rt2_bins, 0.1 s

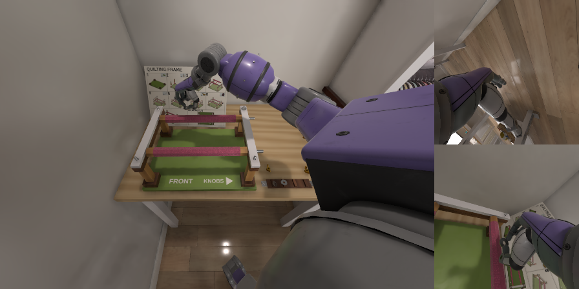R 590 -274 975, 3 2 -100, 93 36 4, 6, tips 18 32 106, 18 60 109, 6 45 65, -10 42 57. L -195 247 483, -65 -65 -40, 31 -70 64, 96, tips 15 12 123, 21 -106 124, 4 -106 125, -13 -107 122. Base. Head -40 50. Camera 140 -50 1324, 49 -42 -76, -64 -76 0

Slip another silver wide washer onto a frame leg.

0 145 135 128 128 128 128 255 128 128 128 128 128 128 128 128 128 128 128 128 128 128 128 128 128 128 0 128 128 128 128 128 128 128 128 128 128 128 128 128 128 128 128 128
